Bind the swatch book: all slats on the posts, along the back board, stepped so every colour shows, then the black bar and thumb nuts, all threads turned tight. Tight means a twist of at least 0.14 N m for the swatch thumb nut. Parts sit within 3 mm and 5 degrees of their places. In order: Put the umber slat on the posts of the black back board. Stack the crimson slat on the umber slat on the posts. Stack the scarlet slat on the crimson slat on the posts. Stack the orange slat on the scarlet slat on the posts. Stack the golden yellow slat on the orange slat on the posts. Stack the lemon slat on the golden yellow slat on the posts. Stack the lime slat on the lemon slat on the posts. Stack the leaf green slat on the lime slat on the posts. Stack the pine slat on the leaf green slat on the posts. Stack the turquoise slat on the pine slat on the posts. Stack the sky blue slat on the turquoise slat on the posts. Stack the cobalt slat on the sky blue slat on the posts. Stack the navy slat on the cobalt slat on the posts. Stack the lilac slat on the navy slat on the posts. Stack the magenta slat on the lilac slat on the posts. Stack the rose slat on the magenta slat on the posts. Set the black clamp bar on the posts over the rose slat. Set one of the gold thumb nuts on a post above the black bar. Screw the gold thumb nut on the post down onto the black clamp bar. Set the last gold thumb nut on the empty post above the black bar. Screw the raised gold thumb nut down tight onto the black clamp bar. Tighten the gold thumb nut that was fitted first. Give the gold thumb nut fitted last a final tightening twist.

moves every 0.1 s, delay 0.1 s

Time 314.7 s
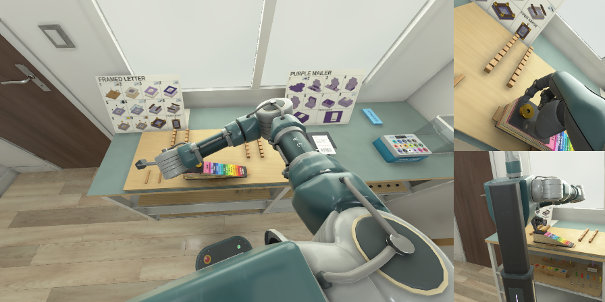C556 R454641329499600500494500600012t502528624i527565625m507545569r490542562l479540556e533575329 E482556

Rt504510499i498490498
Rt510512499i494488497
Rt512509499i495491497
R499500499i495493497
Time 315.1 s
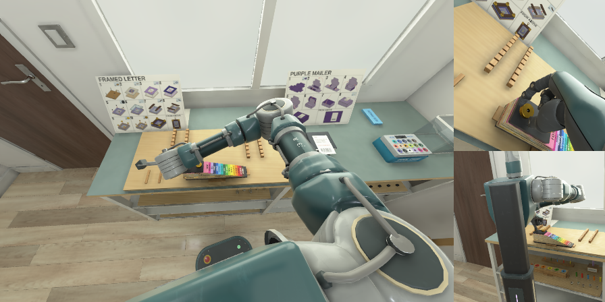C556 R454641329499600500494500600001t501534624i528557625m507545569r490542562l479540556e533575329 E482556

Rt511508499i495493497
Rt511509498i494493497
Rt511509498
Rt512510497i494492496
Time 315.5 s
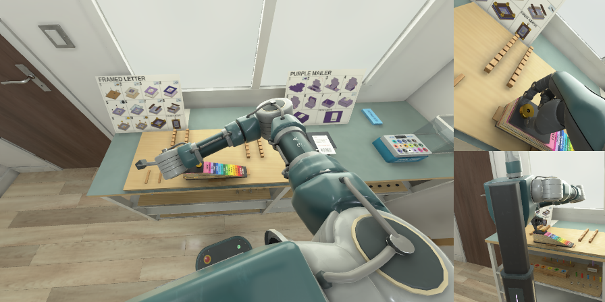C556 R454641329499600500494500600006t504532625i525560625m507545569r490542562l479540556e533575329 E482556

Rt512511496i495491496
Rt511512496i495490496
Rt510513496
Rt504501500i497501500
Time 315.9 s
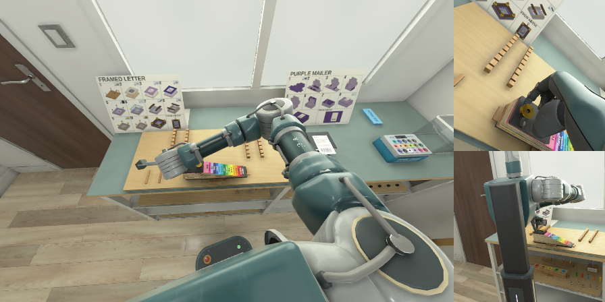C556 R454641329499600500494500600010t512529624i517563625m507545569r490542562l479540556e533575329 E482556

Rt502498500i499503500
Rt500496500i499505500
Rt498497500i501503500
Rt493499500i507501500
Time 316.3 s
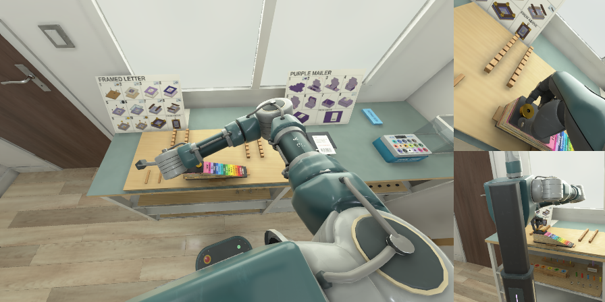C556 R454641329499600500494500600016t514526625i516568625m507545569r490542562l479540556e533575329 E482556

Rt488504500i512496500
Rt486507500i513493500
Rt492508499i508493499
Rt500510499i500492499
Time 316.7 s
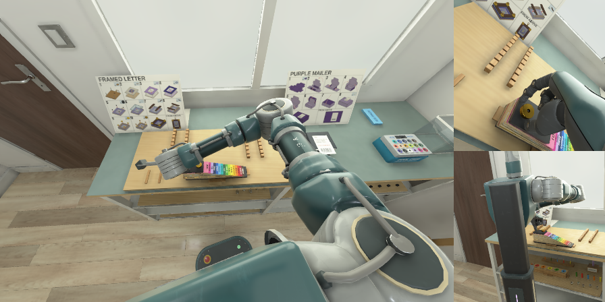C556 R454641329499600500494500600010t500529625i530563625m507545569r490542562l479540556e533575329 E482556

Rt508512499i495489498
Rt510512499i493488497
Rt511508499i495492497
hold
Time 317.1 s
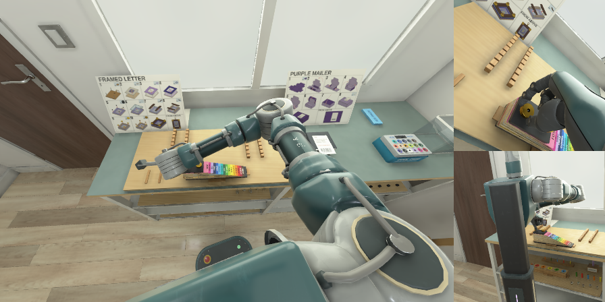C556 R454641329499600500494500600001t501535624i527557625m507545569r490542562l479540556e533575329 E482556

Rt511508499i495493497
Rt512509498
Rt512510497i494492496
Rt512511496i494491496
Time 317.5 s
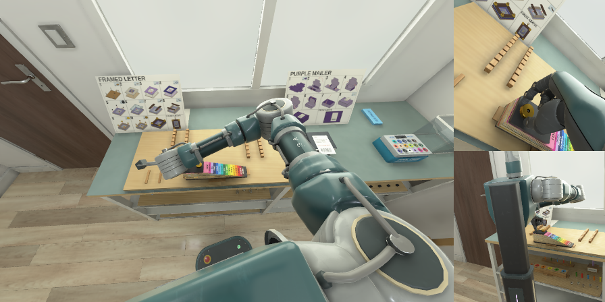C556 R454641329499600500494500600006t505531625i524560626m507545569r490542562l479540556e533575329 E482556

Rt511512496i495490496
Rt509513496i496489496
Rt508514496
Rt502500499i498502500
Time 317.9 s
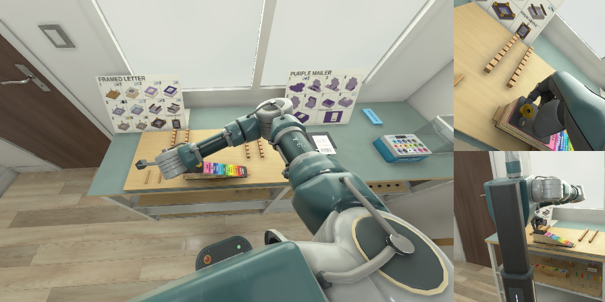C556 R454641329499600500494500600011t514528625i516563625m507545569r490542562l479540556e533575329 E482556

Rt500496499i499505500
Ri501505500
Rt495498500i505502500
Rt489502500i510498500
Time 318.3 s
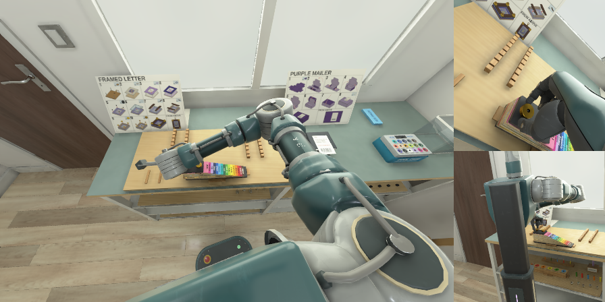C556 R454641329499600500494500600016t514525624i516568625m507545569r490542562l479540556e533575329 E482556

Rt486506500i513494500
Rt488508500i511493500
Rt496509500i504492499
Rt505511500i497490498
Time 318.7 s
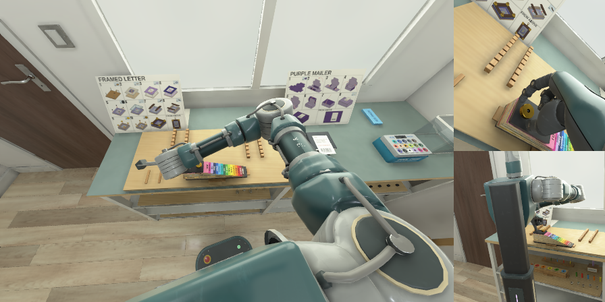C556 R454641329499600500494500600007t498531624i531562625m507545569r490542562l479540556e533575329 E482556

Rt510512499i493488497
Rt511508500
Rt511507499i495493497
Rt511507499i495493497
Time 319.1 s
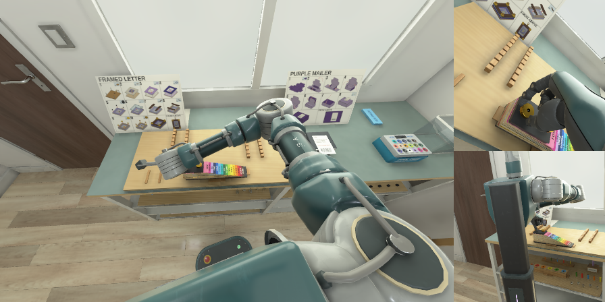C556 R454641329499600500494500600002t501534625i528557625m507545569r490542562l479540556e533575329 E482556

Rt512508498i495493497
Rt512510497i495492496
Rt512511496i494492496
Rt511512496i494491496
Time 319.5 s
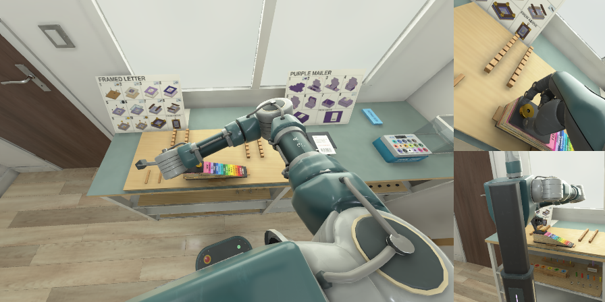C556 R454641329499600500494500600007t506530625i524561625m507545569r490542562l479540556e533575329 E482556

Rt510513496i495490496
Rt509514496
Rt503500499i497501500
Rt501497499i498504500
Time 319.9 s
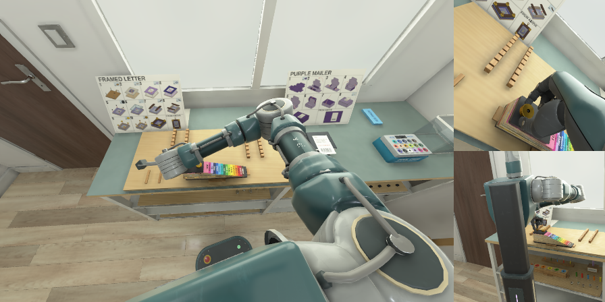C556 R455641329499600500494500600011t514529625i516564625m507545569r490542562l479540556e533575329 E482556

Rt500496500i499505500
Rt498498500i503503500
Rt492500500i509500500
Rt487504500i513495500
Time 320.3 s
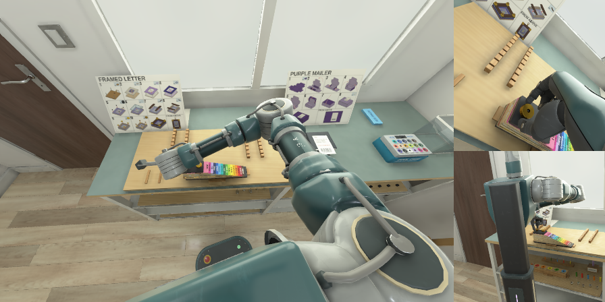C556 R454641329499600500494500600017t513525624i517569625m507545569r490542562l479540556e533575329 E482556

Rt486507500i512493500
Rt493508500i506492500
Rt502510500i499491499
Rt508512499i494488497
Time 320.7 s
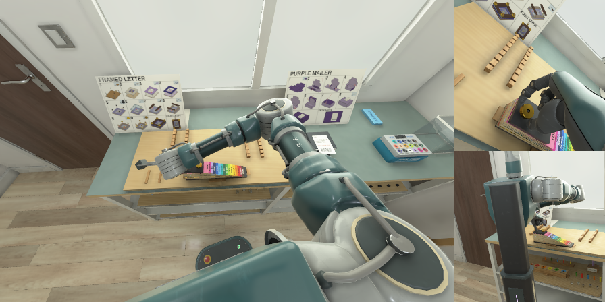C556 R454641329499600500494500600005t499532624i530560625m507545569r490542562l479540556e533575329 E482556

Rt510512498i494489496
Rt511508499i495493497
hold
Rt512508499i495493497
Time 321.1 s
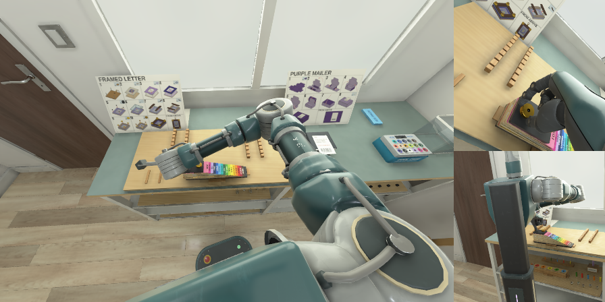C556 R454641329499600500494500600002t502534624i527558625m507545569r490542562l479540556e533575329 E482556

Rt512509498i495492497
Rt512510497i494492496
Rt512511496i494491496
Rt511512496i494490496
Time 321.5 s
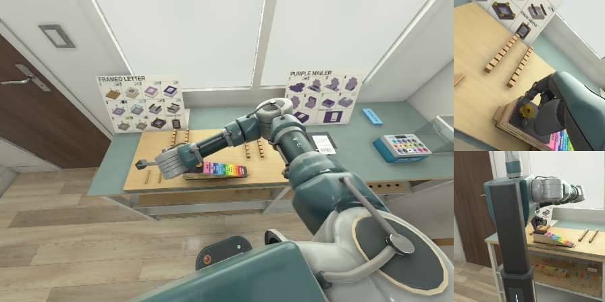C556 R454641329499600500494500600008t508530625i522561625m507545569r490542562l479540556e533575329 E482556

Rt509513496
Rt507514496
Rt502499499i498503500
Rt502496499i499506500
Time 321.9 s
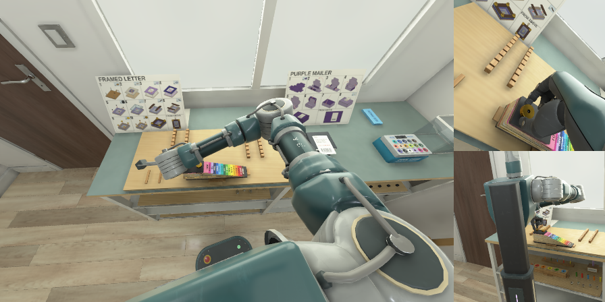C556 R454641329499600500494500600010t513529625i516563625m507545569r490542562l479540556e533575329 E482556

Rt500496500i500505500
R500500499t494498500i506502500
Rt488502500i511497500
Rt486507500i513493500
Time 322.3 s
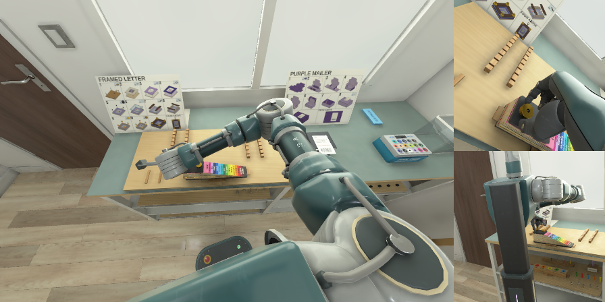C556 R455641329499600500494500600017t510525624i520568625m507545569r490542562l479540556e533575329 E482556

Rt490508500i509492500
Rt498509500i502492499
Rt506511499i496489497
Rt510512498i493488496
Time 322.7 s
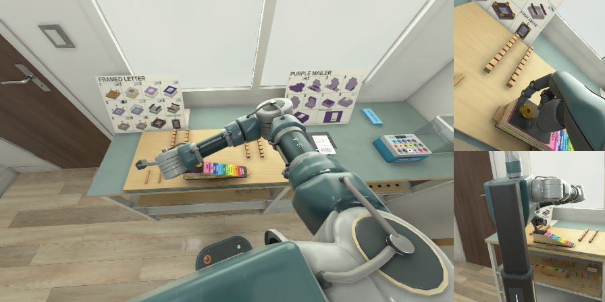C556 R455641329499600500494500600003t499534624i530558625m507545569r490542562l479540556e533575329 E482556

Rt512508500i495492498
Rt511507500i495493498
Rt512507499i495493497
Rt513508498i495493496
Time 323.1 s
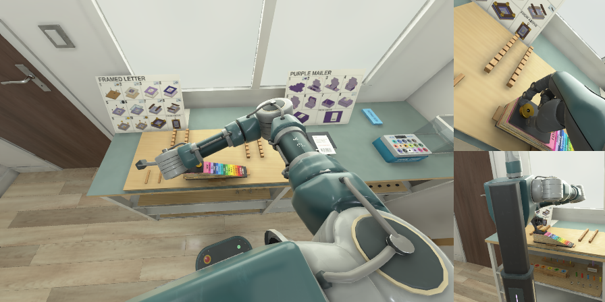C556 R454641329499600500494500600002t501534624i527558625m507545569r490542562l479540556e533575329 E482556

Ri494493496
Rt514510497i494492496
Rt515510497i495492497
Rt515511497i496491497
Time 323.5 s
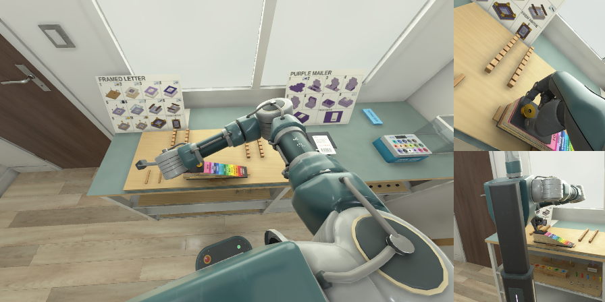C556 R454641329499600500493500600007t506531624i521561625m507545569r490542562l479540556e534575329 E482556

Ri497490497
Rt505510497i498491497
Rt500502499i498498499
Rt500494500i498506500
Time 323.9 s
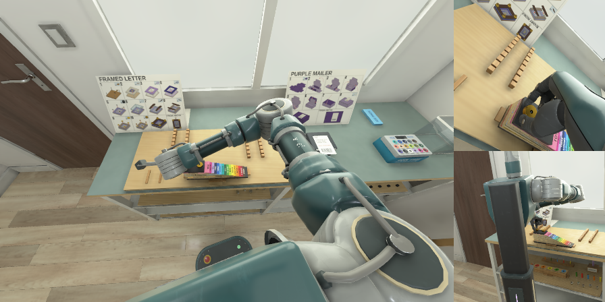C556 R454641329499600500493500600007t514532624i517562625m507545569r490542562l479540556e534575329 E482556

Rt500493500i498507500
R503500499500501499500
hold
hold
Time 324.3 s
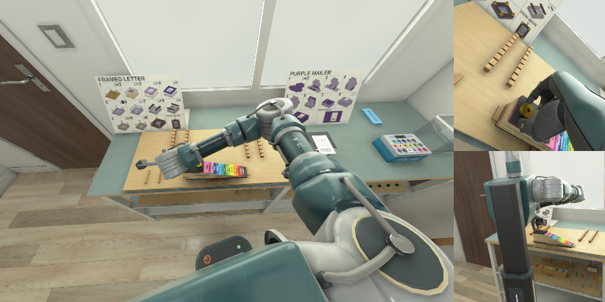C556 R455641329499600500494500600017t514525624i515568625m507545569r490542562l479540556e533575329 E482556

hold
Rm500500501
Rt501500500m500500502r500500502l500500502
Rt501500501
R500499499t501497501i500503501m499500502r500500502
R500495499i500503500r500499501l500499501
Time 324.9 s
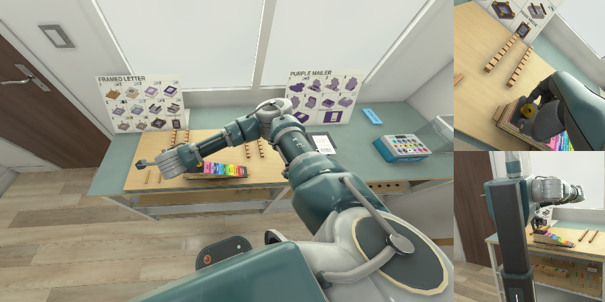C556 R454641329500600500494500600018t515524624i515569625m507545571r490542563l479540558e533575329 E482556

R499489499i500502500m500500502r500499501
R499480499l500499501e501487504
R500475498m500499501r500499501
R500482498m500499501
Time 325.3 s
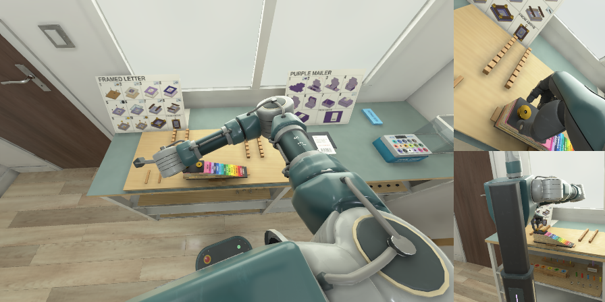C556 R455637329499600500494500600021t515522625i515572625m506545573r490541565l478539559e533573330 E482556

Rr500499501
Rm500499501
Rm500500501
hold
Rt500497500i500505501m500500504
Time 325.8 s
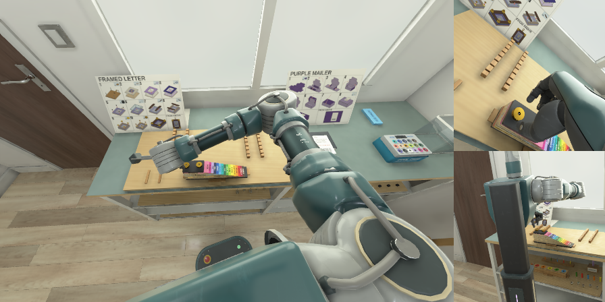C556 R455632329500600500494500600021t515522625i515572625m506544574r490540566l478539559e534570330 E482556

Rt500486502i501515502m499504521
Rt500475500i503525500m498525542
Rt500472498i508525498m499552543
Rt500480497i506516498m501555526
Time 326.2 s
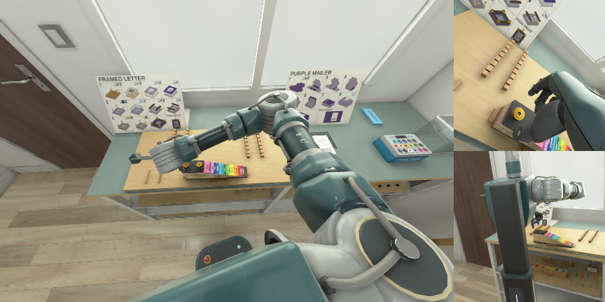C556 R455632329499600500494500600058t515502626i517593627m504557610r490540566l478539559e533570330 E482556

Ri505508498m502537507
Ri502503499
hold
hold
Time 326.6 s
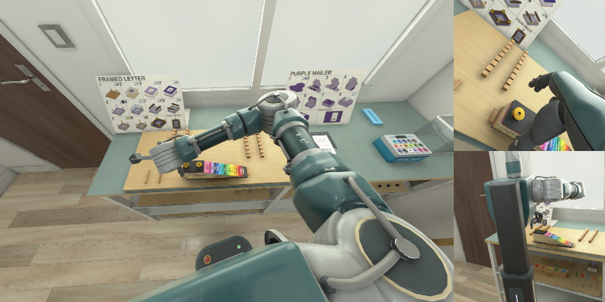C556 R455632329499600500494500600096t515488623i524605624m506606626r490540566l478539559e533570330 E482556

Rm500501500
Rt500507502i500496501m500499500
Rt500512501i500489501m500493499
Rt500515501i500485501m500489500
Rt500512500i500488500m500488500
Rt500511500i500489500m500488500
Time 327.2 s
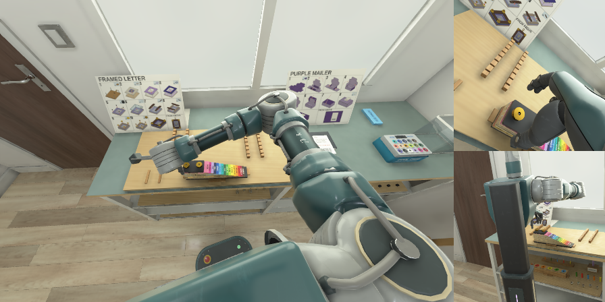C556 R455632329499600500494500600081t515500625i524594626m506599625r490540566l478539559e533570330 E482556

Rt500512500i500488500m500488500
Rt500512500i500488500m500488500
Rt500510500i500490500m500488500
Rt500502500i500495500m500490500
